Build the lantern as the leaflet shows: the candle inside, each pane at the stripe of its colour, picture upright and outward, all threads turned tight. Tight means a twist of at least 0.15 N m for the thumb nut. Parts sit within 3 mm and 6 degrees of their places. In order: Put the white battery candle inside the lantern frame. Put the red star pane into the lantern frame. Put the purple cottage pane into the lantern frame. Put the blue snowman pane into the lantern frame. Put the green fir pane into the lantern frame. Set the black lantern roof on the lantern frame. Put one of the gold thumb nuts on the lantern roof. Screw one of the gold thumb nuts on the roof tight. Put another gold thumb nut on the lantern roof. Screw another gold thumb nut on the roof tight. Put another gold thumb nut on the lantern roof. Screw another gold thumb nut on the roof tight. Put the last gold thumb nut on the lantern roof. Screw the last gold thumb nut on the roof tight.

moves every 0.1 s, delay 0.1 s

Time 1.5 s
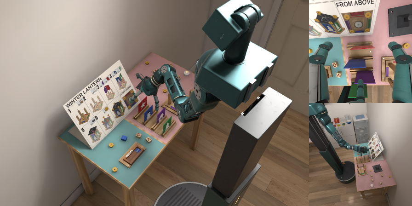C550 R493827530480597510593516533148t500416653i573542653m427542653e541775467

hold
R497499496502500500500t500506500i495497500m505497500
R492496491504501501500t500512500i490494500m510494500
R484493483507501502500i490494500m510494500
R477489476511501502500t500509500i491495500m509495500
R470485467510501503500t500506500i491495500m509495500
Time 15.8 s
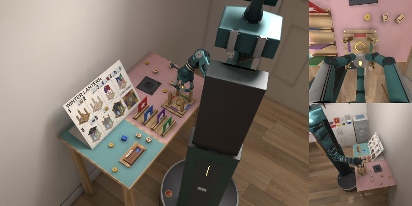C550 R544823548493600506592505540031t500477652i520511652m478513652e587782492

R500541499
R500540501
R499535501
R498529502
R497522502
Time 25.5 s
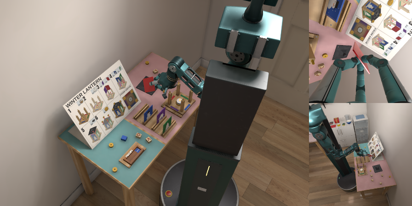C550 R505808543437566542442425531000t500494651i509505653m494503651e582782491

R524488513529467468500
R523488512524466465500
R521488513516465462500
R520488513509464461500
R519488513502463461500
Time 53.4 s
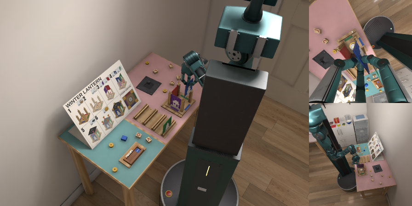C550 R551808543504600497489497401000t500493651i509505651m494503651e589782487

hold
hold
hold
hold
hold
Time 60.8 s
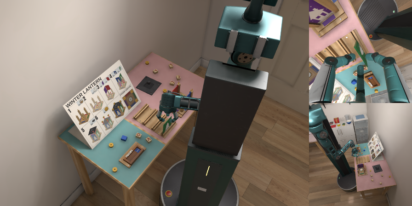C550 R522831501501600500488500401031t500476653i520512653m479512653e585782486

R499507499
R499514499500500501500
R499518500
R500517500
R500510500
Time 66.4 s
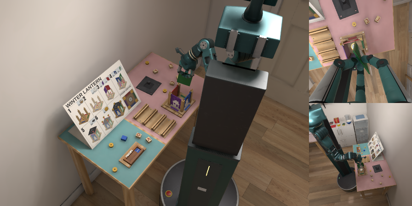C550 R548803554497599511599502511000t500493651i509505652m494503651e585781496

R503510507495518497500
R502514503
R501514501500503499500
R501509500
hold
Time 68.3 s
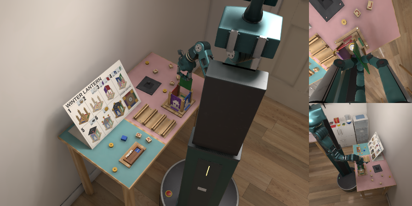C550 R549813557504600503599496488000t500493651i509505652m494503651e585781496

hold
hold
hold
R500506500
R500514500
R500523500
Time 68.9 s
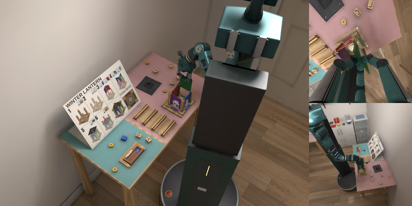C550 R549815557504600504599496488000t500493651i509505652m494503651e585781495

R500529500
R500532499
R500532499
R500527500
R500521500
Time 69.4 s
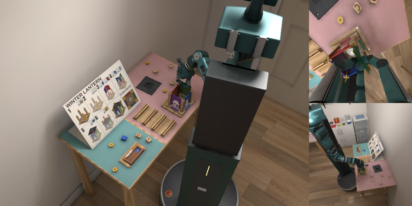C550 R548829556504600503599496488000t500493651i509505652m494503651e587782492

R500514500
R500510500
R500505500
hold
hold
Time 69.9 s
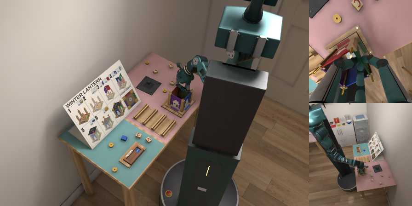C550 R548836557504600503599496488000t500493651i509505652m494503651e587782491

Rt500511493i482490488m515491489
Rt500499498i494497495m503498496
Rt500485500i509505499m488507500
Rt500480501i514508500m482510501
Rt500479502i515509501m480511502
Rt500490501i510506501m488507501
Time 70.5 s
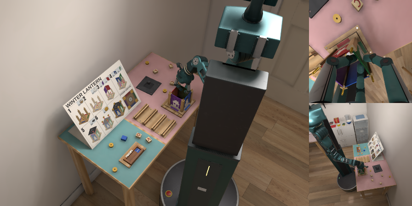C550 R549836556504600503599496488025t500478652i518510652m483510651e587782491

Ri504502501m495503501
Rt500499501m495503502
Rt500499501
Rt500499501m494503502
hold
Rm494503502
R501496499t500498500
R501488499m494504501
R500476500
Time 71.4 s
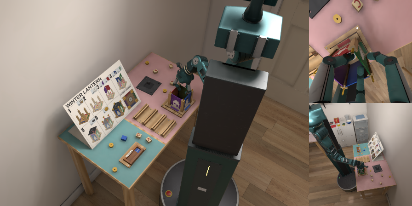C550 R548836557504600503599496488038t500473653i524514653m477513653e587782491

R500463501t500501500m499501500
R500455501m503499499
R500453501
R500460500m503498499
R500470500
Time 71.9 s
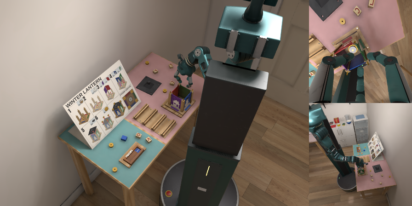C550 R549818557504600504599497488040t500473653i524514653m475515653e586782494

R500482500
hold
hold
hold
R500502500
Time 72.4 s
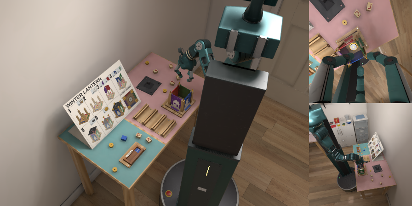C550 R549809557504600504599496488039t500473653i524514653m476514652e584781498

R500509500e500509500
R500518500e500518500
R500524500e500524499
R500525500e500523499
R500522500e500522500
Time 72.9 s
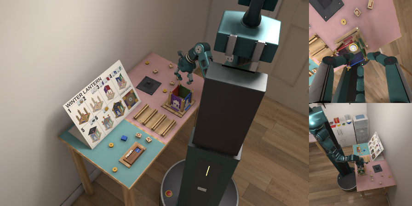C550 R549815557504600503599496488039t500473653i524514653m476514652e584787497

R500515500e499519502
R500506500
hold
hold
hold
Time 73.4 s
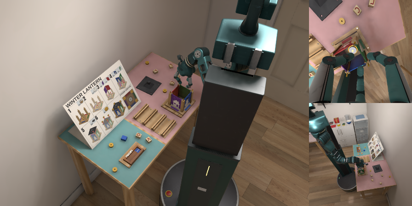C550 R549822557504600504599496488039t500473653i524514653m476514652e584794498

hold
R495501503502501502500
R489502506505501505500
R481504510509502509500
R473507514511502512500
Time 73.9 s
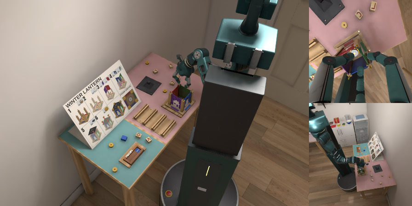C550 R546822558501600506599500487038t500473653i524514653m476514652e585794497

R464510519512504513500
R458514523512505514500
R454517526508506512500
R452518528504506509500
R451518529498507504500
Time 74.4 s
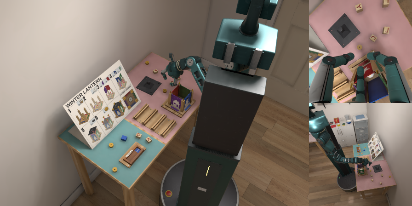C550 R525829570481595525595524481038t500473653i524514653m476514652e584794495

R452518528494508500500
R452517528488508494500
R455516526485508490500
R462514523485507489500
R471515517486506490500
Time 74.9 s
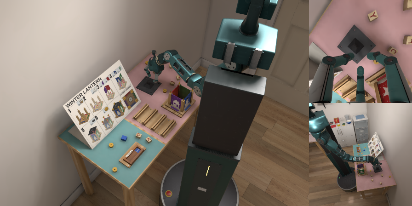C550 R502838583492599510593511465038t500473653i524514653m476514652e566786516

R483515510491503493500
R493515503
R500511499
R501504499
hold
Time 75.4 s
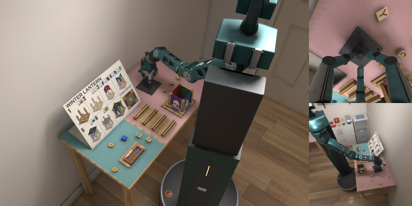C550 R496845586500600500592500461038t500473653i524514653m476514652e553774530

hold
hold
R500508501
R500515501
R501518501500501500500
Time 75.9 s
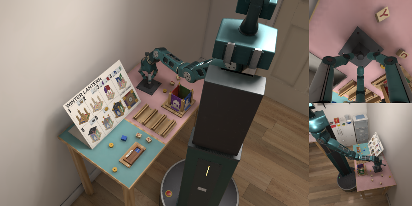C550 R496847587500600500592500461038t500473653i524514653m476514652e553774530

R500516501
R500511500
hold
hold
hold
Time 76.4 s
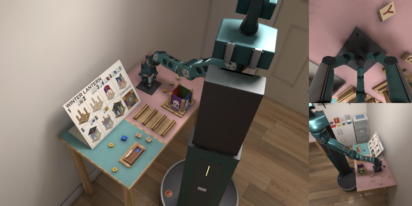C550 R496853587500600500592500460038t500473653i524514653m476514652e551772532

Rt500503500i497498500m502499500
Rt500505500i495497500m504498500
Rt500505500
Rt500505500i495497499m504498500
Rt500505500i495497499m504498500
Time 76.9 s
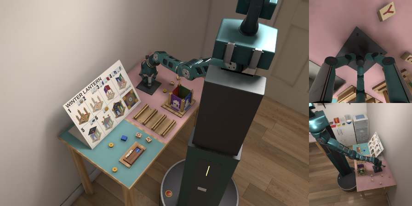C550 R496852587500600500592500460030t500478653i520511653m479512652e552772532

Rt500505500i495497500m504498500
Rt500505500i496498500m504498500
Rt500505500i496498500m504498500
Rt500501500i495497500m504498500
Rt500505497i494497497m505497497
Rt500512493i484491490m515491491
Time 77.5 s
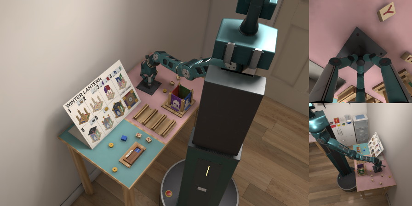C550 R496852587500600500592500460019t500483653i515508654m484509653e552772532

Rt500520489i476486483m524486484
R500499500t500521488i474485481m526485482
R500492500i475486482m525485483
R500484500
R501474499t500520489
